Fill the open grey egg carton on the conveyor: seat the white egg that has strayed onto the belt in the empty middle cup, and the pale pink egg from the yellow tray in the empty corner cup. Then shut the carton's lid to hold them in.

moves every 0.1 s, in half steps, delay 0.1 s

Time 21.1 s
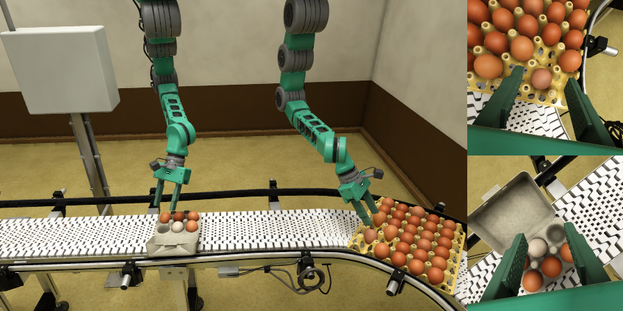C530 R437664448476581447409500541050e427593570 L605669435547580463439500421053e554609551

R395478501496514503500e586502518 L500504500e500498500
R395480501497512505500 L500500500
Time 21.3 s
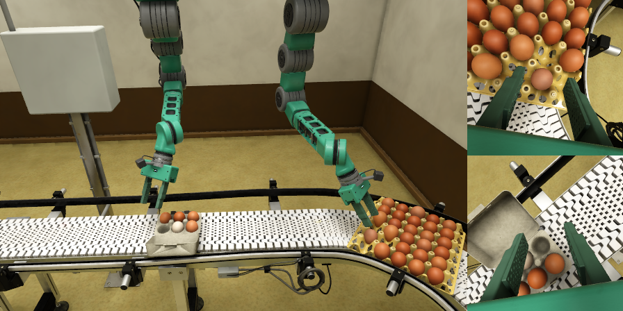C530 R426661448473581447411500546050e436592573 L605670435547580463439500421053e554609550

R395480501496512503500
R403482502498512502500
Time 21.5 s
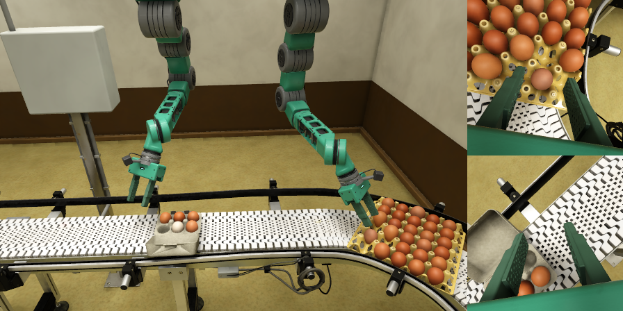C530 R415660448470580448413500549050e445593574 L605670435547580463439500421053e554609550

R413482502498512502500
R438488502498508502500
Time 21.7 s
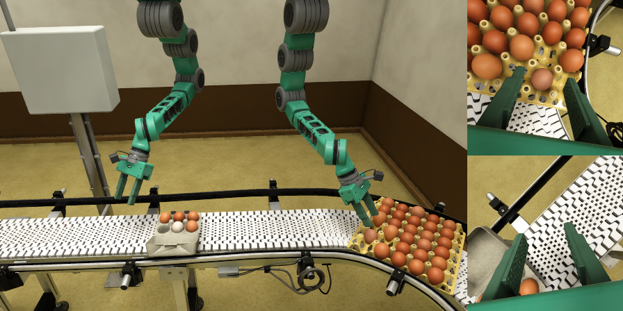C530 R405657448468579448415500553050e453594571 L605670435547580463439500421053e554609550

R462494502
R484498501500502502500
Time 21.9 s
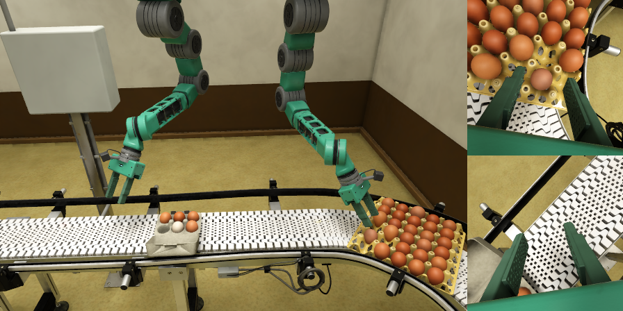C530 R399656448466579449416500555050e457595568 L605670435547580463439500421053e554609550

hold
hold
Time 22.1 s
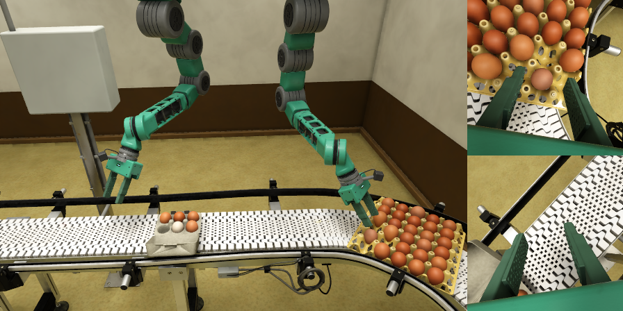C530 R398656448465579449417499555050e458595567 L605670435547580463439500421053e554609550

hold
R500500500 L502508498
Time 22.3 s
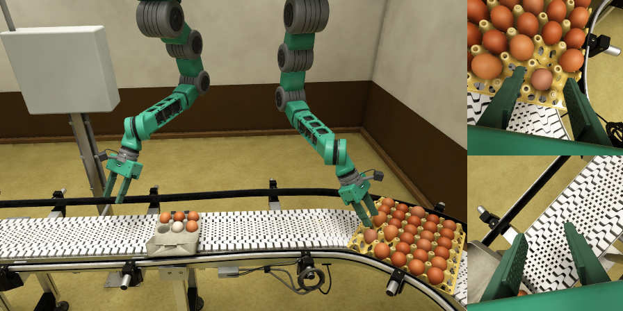C530 R398656448465579449417499555050e458595567 L605670435547580463439500421053e554609550

L505520495500498502500
L507532493
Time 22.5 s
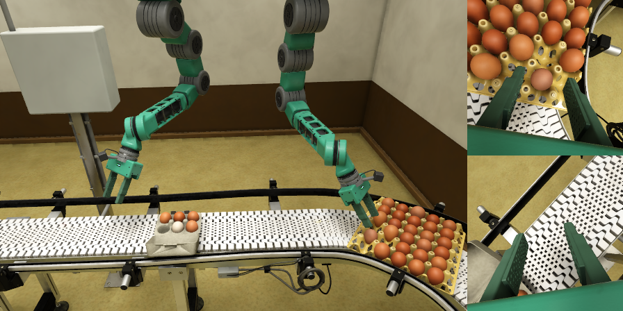C530 R398656448465579449417499555050e458595567 L605671435547580463439500421053e554609550

L509538490
L509538492
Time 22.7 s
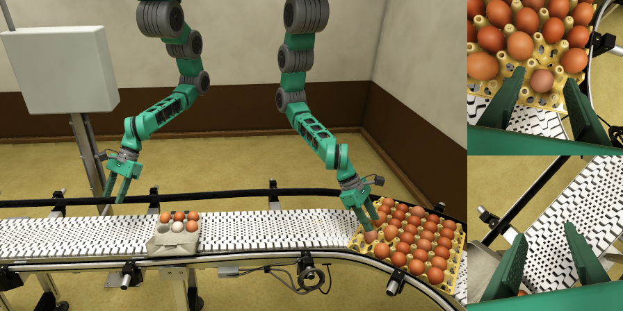C530 R398656448465579449417499555050e458595567 L606675434547580464439499420053e554609548

L509534492
L507528495
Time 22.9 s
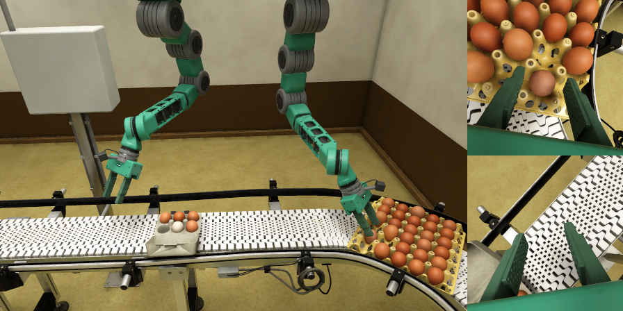C530 R398656448465579449417499555050e458595567 L607679433547580464439499420053e554610547

L507522495
L504512497
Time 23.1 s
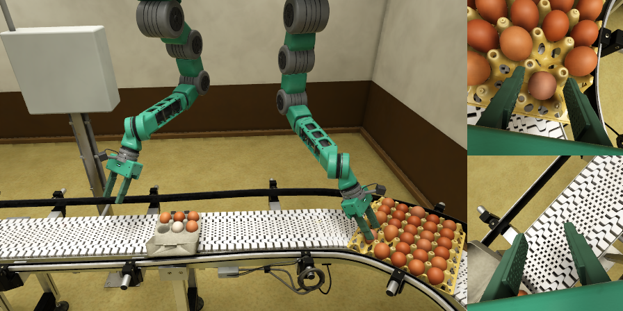C530 R398656448465579449417499555050e458595567 L608682433547580464439499420053e555610545

hold
hold
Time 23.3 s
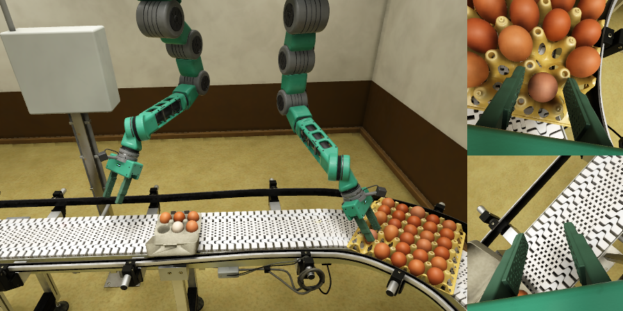C530 R398656448465579449417499555050e458595567 L608683432547580464439499420053e555610544

L500500500502500500483
hold
L500500500500500500500
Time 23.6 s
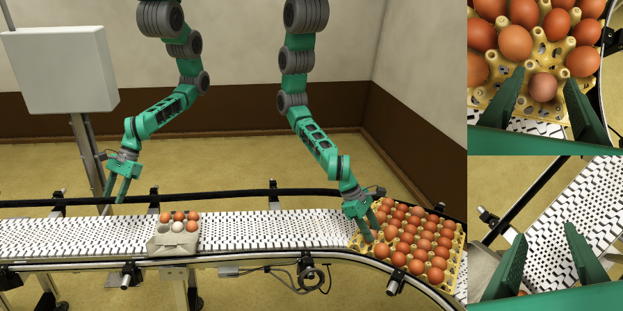C530 R398656448465579449417499555050e458595567 L608683432547581464439500420053e555610544

hold
hold
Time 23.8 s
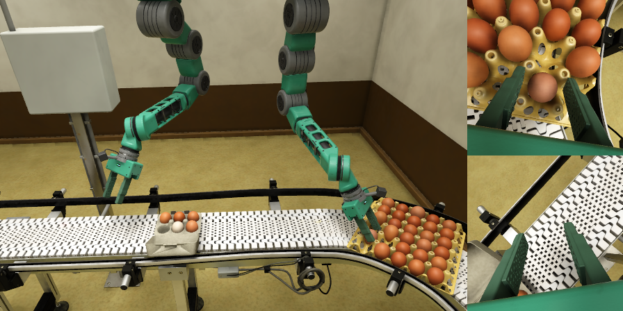C530 R398656448465579449417499555050e458595567 L608683432547581464439500420053e555610544

hold
hold
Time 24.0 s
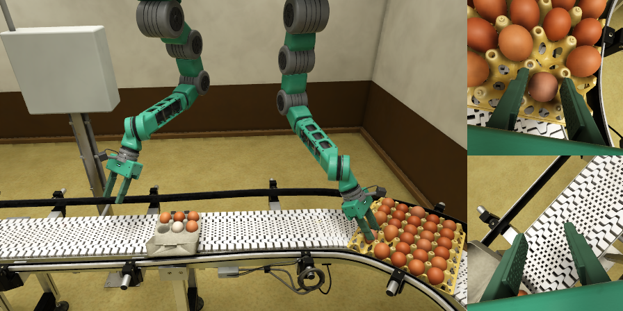C530 R398656448465579449417499555050e458595567 L608683432547581464439500420040e555610544

hold
L500500500500500500496
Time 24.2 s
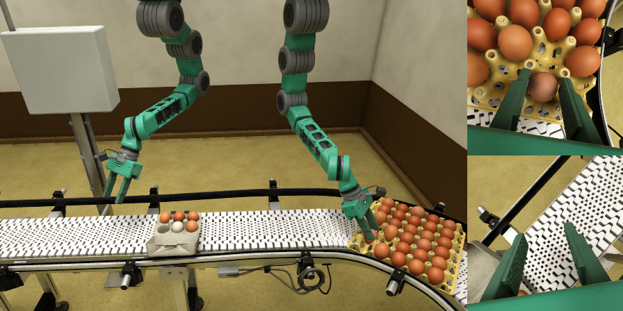C530 R398656448465579449417499555050e458595567 L608683432547581464439500420039e555610544

hold
hold
hold
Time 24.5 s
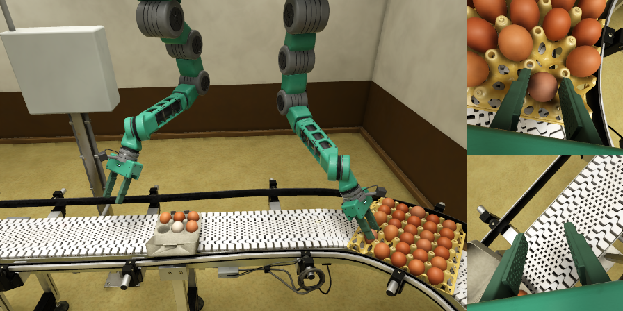C530 R398656448465579449417499555050e458595567 L608683432547581464439500420039e555610544

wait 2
L498488500500502500500
L496472499500506500500
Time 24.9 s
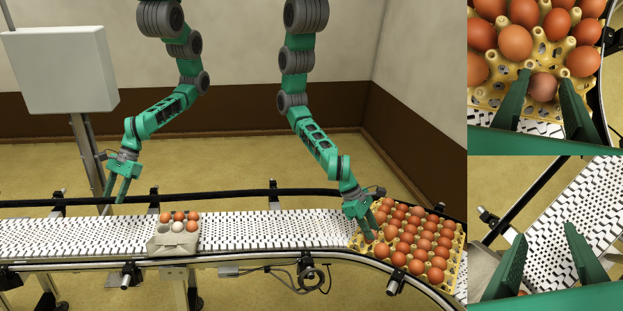C530 R398656448465579449417499555050e458595567 L608683432547581464439500420039e555610544

L490448500500510500500
L480432499500514500500
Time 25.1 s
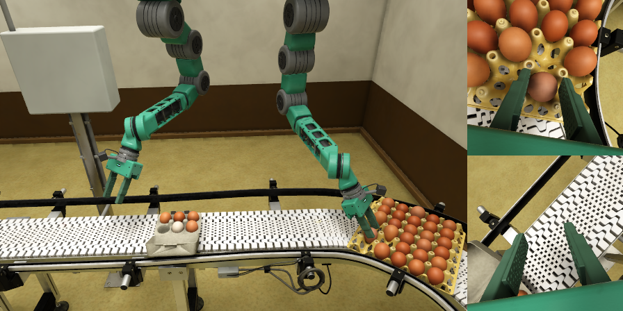C530 R398656448465579449417499555050e458595567 L607680432546581463438500422039e555610545

L457432499500520500500
L431444501500526500500
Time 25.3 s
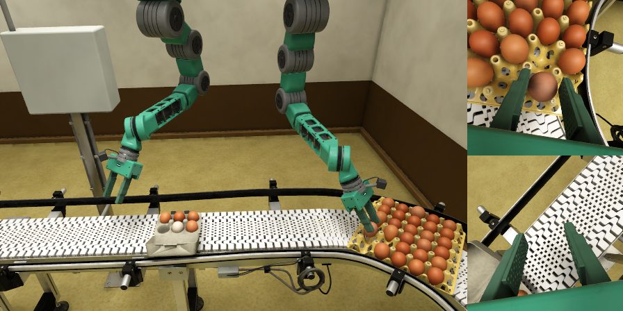C530 R398656448465579449417499555050e458595567 L606673432545580461434500425039e554609548

L410468505500530500500
L395488505500532500500
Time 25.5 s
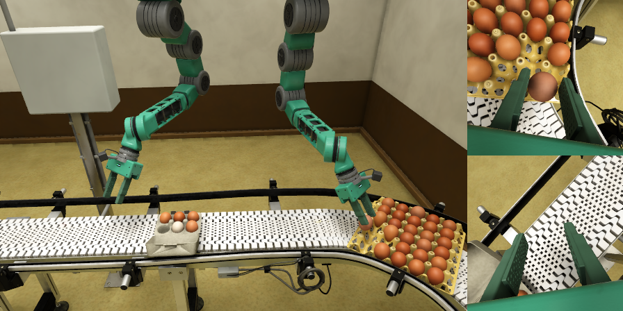C530 R398656448465579449417499556050e458595567 L599667432541580457428500431039e554608552

L387498505500532500500
L385500505500532502500
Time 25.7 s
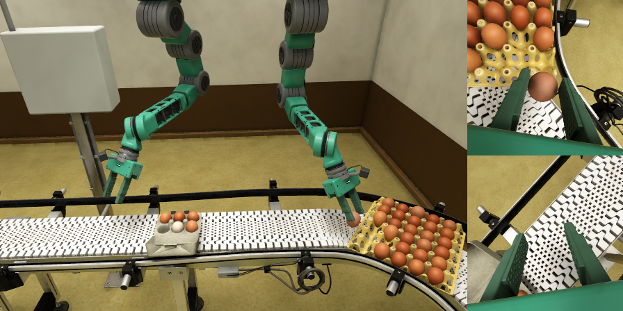C530 R398656448465579449417499556050e458595567 L588665433536580453420500440039e556607557

L386500507500532502500
L386500507500532502500
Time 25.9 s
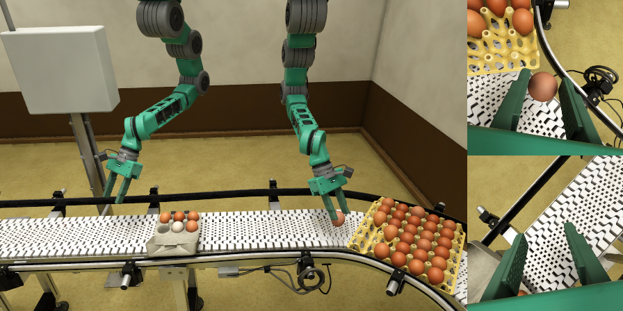C530 R398656448465579449417499556050e458595567 L576665434531580449414500449039e559605560

L384500507500532500500
L383498505500532500500
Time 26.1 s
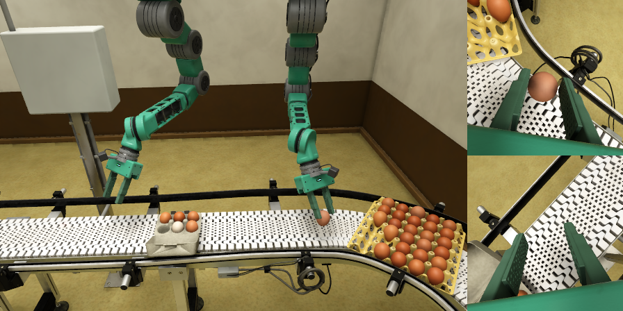C530 R398656448465579449417499556050e458595567 L565665434525581446409500459039e563605562

L385498505500530502500
L386500507500530502500
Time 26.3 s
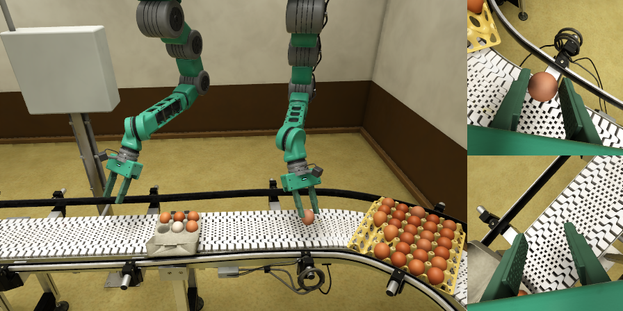C530 R398656448465579449417499556050e458595567 L552665435519580444405501470039e567604561

L384500507500532502500
L384502509500532502500
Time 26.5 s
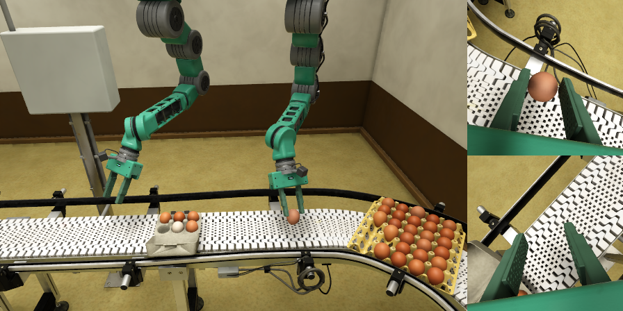C530 R398656448465579449417499556050e458595567 L541664436512580442402501480039e571605559

L384500507500532502500
L382500508500532500500
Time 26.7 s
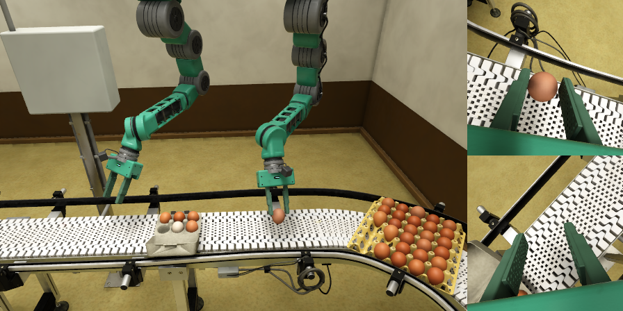C530 R398656448465579449417499556050e458595567 L529664437506581441400500491039e573605555

L382498508500532500500
L382498510500532502500
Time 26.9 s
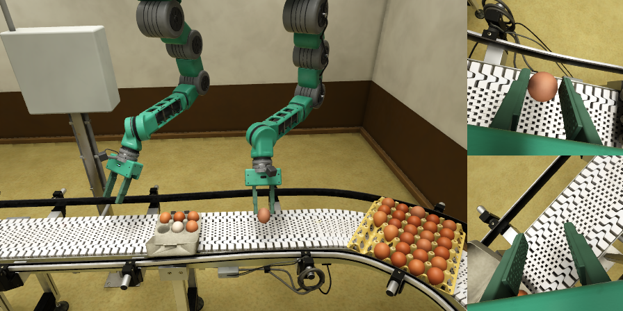C530 R398656448465579449417499556050e458595567 L517664438499580441400501502039e573607551

L384498511500532502500
L384500511500532502500
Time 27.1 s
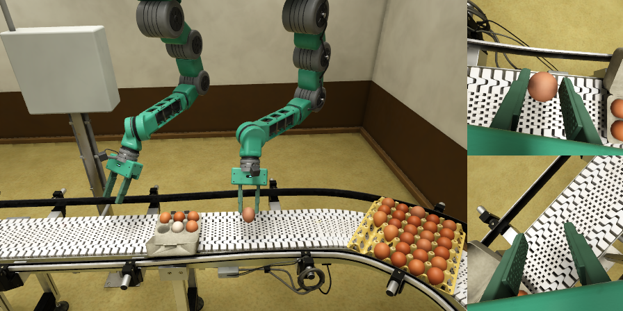C530 R398656448465579449417499556050e458595567 L505664438492580441401501514039e572608546

L384498509500532502500
L384498509500532502500
